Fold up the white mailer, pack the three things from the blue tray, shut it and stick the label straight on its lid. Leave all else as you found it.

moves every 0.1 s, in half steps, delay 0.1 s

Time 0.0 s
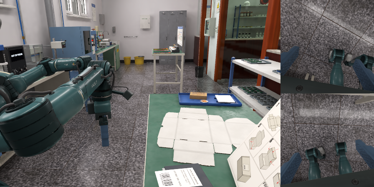C517 R469584408500600500520500402110e451537336 L434590498500600501521501402110e371546537

hold
R500496500 L500496500
R500484500e500484500 L500484500e500484500
R500468500e500466500 L500468500e500466500
R500454500e500456500 L500456500e500456500
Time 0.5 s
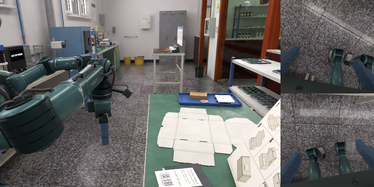C517 R469581408500600500520500402110e451536336 L434587498500600501521501402110e371545537

R500446500e499454502 L500448500e500454500
R500452500e500456500 L500450500e500458500
R500458500e500458500 L500456500e500458500
R500458500e500458500 L500458500e500458500
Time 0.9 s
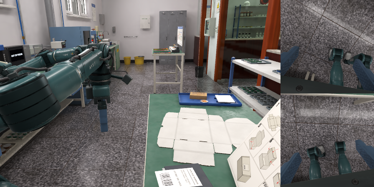C517 R469570408500600500520500402110e451526336 L434577498500600501521501402110e371535537

R500458500e500458500 L500458500e500458500
R500458500e500458500 L500458500e500458500
R500462500e500460500 L500462500e500460500
R500466500e500462500 L500466500e500462500
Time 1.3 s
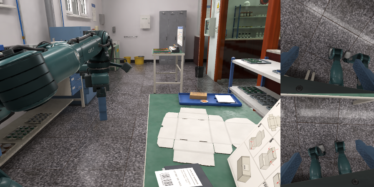C517 R469561408500600500520500402110e451517336 L434567498500600501521501402110e371526537

R500476500e501468498 L500478500e499466502
L500490500
hold
hold
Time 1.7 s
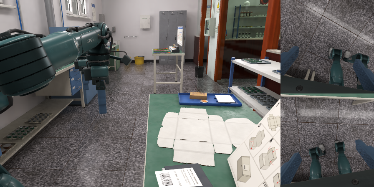C517 R468557408500600500520500402110e451511336 L434564498500600501521501402110e371519537

hold
hold
hold
L500500496498500499500
L502500489496496500500
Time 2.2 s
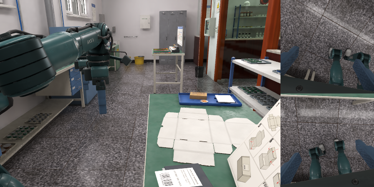C517 R469557408500600500520500402110e451511336 L434563498500600501521501402110e371519537

L504500479490494501500
L505498468484492499500
L507496458478488501500
L509494447474484500500e507494497
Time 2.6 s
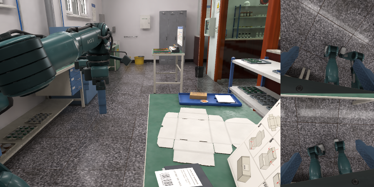C517 R469557408500600500520500402110e451511336 L434563493500600493525494403110e372520537

L513490437468480502500e507492497
L513482428463478503500e507492497
L513476421458474507500e509494496
L516468416454468509500e512498496
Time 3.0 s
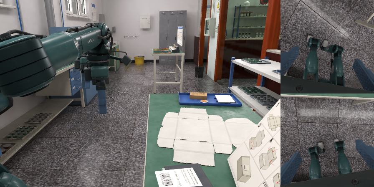C517 R469557408500600500520500402110e451511336 L437561480502596471538473412110e374518537

L520458411451464515500e511498497
L523446409445460520500e515496495
L528436412442456525500e512496496
L535426416440452533500e516494493
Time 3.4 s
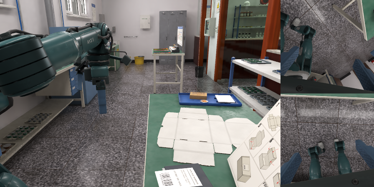C517 R469557408500600500520500402110e451511336 L441552461505579439563450440110e377517536

L544414424435450540500e519496493
L554406435434448546500e519496493
L563402447430446553500e520496491
L572402462429446558500e516496493
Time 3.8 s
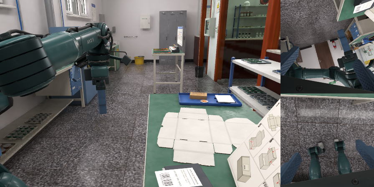C517 R469557408500600500520500402110e451511336 L451534444515547413590457492110e381516534

L584402479427444561500e517494492
L592408496425444564500e517494492
L598422513425444569500e517496492
L601442531424444573500e517496492
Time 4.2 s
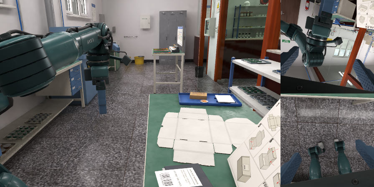C517 R469557408500600500520500402110e451511336 L468514439540509409591510541110e385514532

L599464545422444577500e517496492
L595490556424444578500
L584518561425444580500
L572544563425444580500e518498490
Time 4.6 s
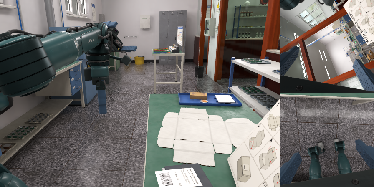C517 R469557408500600500520500402110e451511336 L489505448574496433545577545110e389512529

L552564560433444578500e522500488
L523566550462448561500
L510550541488454547500
L516532538490456543500
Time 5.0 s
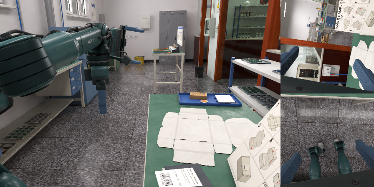C517 R469557408500600500520500402110e451511336 L501517460592518466483598508110e392511527

L522524537482454548500
L513522529479454550500e529448452
L497518520480456548500e523446451
L483536525470450549500e520462460
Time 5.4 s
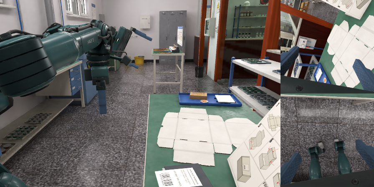C517 R469557408500600500520500402110e451511336 L504523468587548492451586485110e398502519

L471566539456438553500e517482475
L466580545451428550500e515494483
L460576539456428545500e513498487
L454564528461430544500e513500487
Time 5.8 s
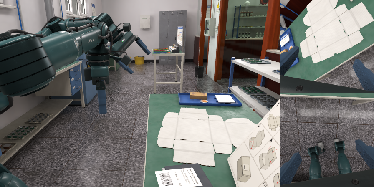C517 R469557408500600500520500402110e451511336 L498535475563577507442553438110e401496513

L454552521466434540500e510498487
L455542517472438537500e509498489
L456532510477444533500e509498489
L459524505481450531500e508500491
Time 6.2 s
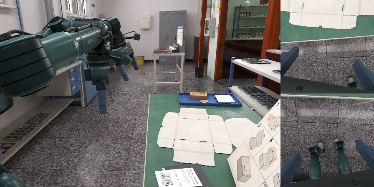C517 R469557408500600500520500402110e451511336 L488547480533594508472518406110e404496511

L463518503486456527500e508500491
L468514502488462523500e507500493
L474508500490468520500e506500494
L479506499492474516500e506500494
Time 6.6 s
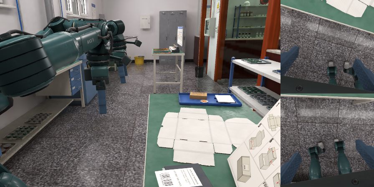C517 R469557408500600500520500402110e451511336 L480552481511599504504503400110e405496509

L482504498494480513500
L487502499496486510500
L494500499499492506500
hold
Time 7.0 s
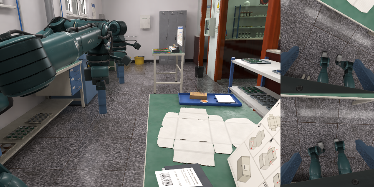C517 R469557408500600500520500402110e451511336 L476552481501600500519500402110e406496508

hold
hold
hold
R503500502501498498500
R508500502505494496500
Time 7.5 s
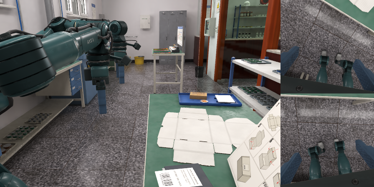C517 R469557408500600500520500402110e451511336 L476552480500600500521500402110e406496508

R515502507507490493500
R520500510510486487500
R527498514512480484500e496494488
R533496515514476481500
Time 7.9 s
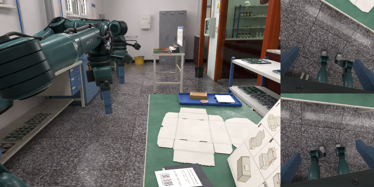C517 R473557410508599508531505405110e451511333 L476552480500600500521500402110e406496508

R539494517516472474500
R543490517517466468500e494504475
R547482519518462464500e492500474
R549474523516458458500e492502471
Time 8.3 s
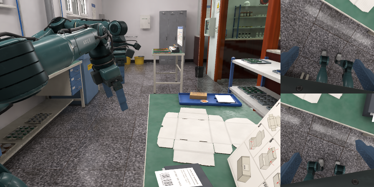C517 R481555414524595521552506415110e450512330 L476553480500600500521500402110e406496508

R549468523513452452500e492504471
R546460524510448445500e489502468
R544450524509446440500e488502467
R537440523505444430500e487508464
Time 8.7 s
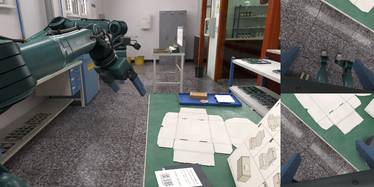C517 R491547419545579542579488439110e448512324 L476552480500600500521500402110e406496508

R527432521502442424500e485508463
R515424521496442418500e484506462 L500500500
R504420521493442409500e483504463
R493424524485442399500e484504469
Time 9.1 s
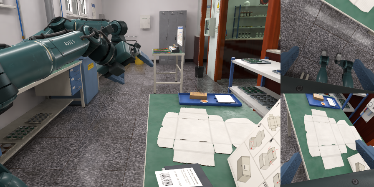C517 R497532424559548565576440476110e445513316 L476552480500600500521500402110e406496508

R484438526476446394500e488498481
R476456532470452392500e494496491
R465474535466454395500e496494495
R451492533463452395500e496490500
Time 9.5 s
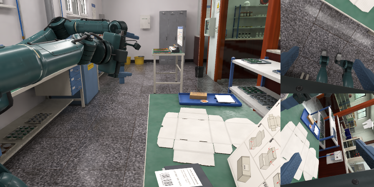C517 R492520430554517583512401512110e443513312 L476553481500600500521500402110e406496508

R442508530462450397500
R431526524460448398500
R424546517459446399500
R423564507459444402500
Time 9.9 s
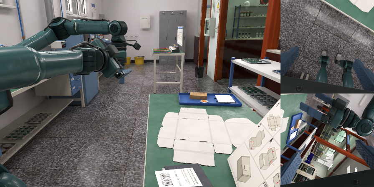C517 R479523436528511595433431528110e442510312 L476552481500600500521500402110e406496508

R426580494457442406500
R431594479457440410500
R439602465458438415500e497494498
R450608451458438420500e496496495
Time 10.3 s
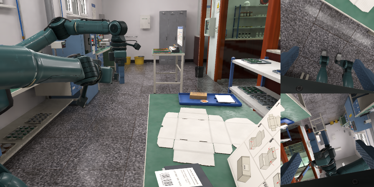C517 R463542433499533594400499499110e440508311 L476552481500600500521500402110e406496508

R463610438456438426500
R472606427456438433500
R483600421457438441500
R494590414457440448500
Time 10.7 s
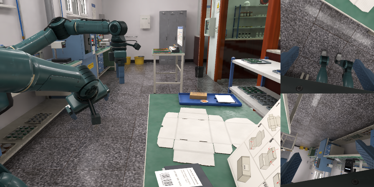C517 R455565419485565574424541449110e439507310 L476553481500600500521500402110e406496508

R503580411458444453500
R509570409460448459500
R514558412460452466500
R518546417464456471500
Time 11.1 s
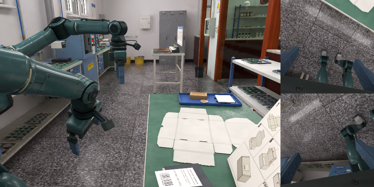C517 R456582399486589544468538413110e438505310 L476552480500600500521500402110e406496508

R521536424466460475500
R520528433470466479500e499496502
R518520441473470483500e500498500
R517514449477476488500e500498500
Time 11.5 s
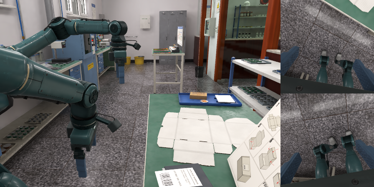C517 R460590383494598518501518402110e438503310 L476552481500600500521500402110e406496508

R515510460480482490500e501498503
R511508471486486492500e499498502
R506504483491492495500
R502500492
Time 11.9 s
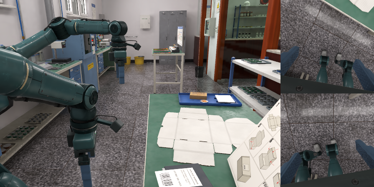C517 R463592375499600504515504401110e437503310 L476553481500600500521500402110e406496508

hold
hold
hold
R500500500500500500472 L489540477500502500472
L479582454498504499500
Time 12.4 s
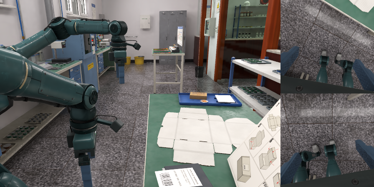C517 R463592374500600504515504401110e437503310 L476552481500600500521500402110e406496508

L475600445e511522505
L475596445498502499500e515522498
L475594442497504501500e519524493
L475596442496504500500e523528489
